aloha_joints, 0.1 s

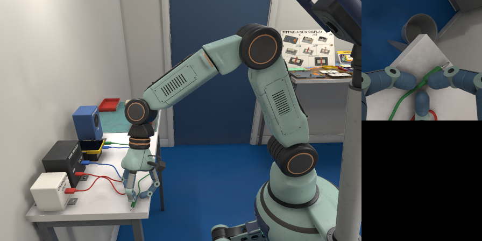R joints -2 7 106 30 52 -33, 467 112 4, 10 40 -91, 95 24 21, 17, tips 0 -16 132, 15 8 133, -14 8 132. Torso joints 72. Base. Camera 352 607 516, -3 -88 -47, -100 4 -2
[-0.029, 0.113, 1.842, 0.519, 0.900, -0.581, 0.12, 0.000, -0.016, 0.132, 0.015, 0.008, 0.133, -0.014, 0.008, 0.132, 0.072, 0.000, 0.000, 0.000]

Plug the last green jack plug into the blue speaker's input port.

[-0.032, 0.119, 1.842, 0.521, 0.896, -0.581, 0.11, 0.000, -0.014, 0.133, 0.013, 0.007, 0.133, -0.012, 0.007, 0.133, 0.072, 0.000, 0.000, 0.000]
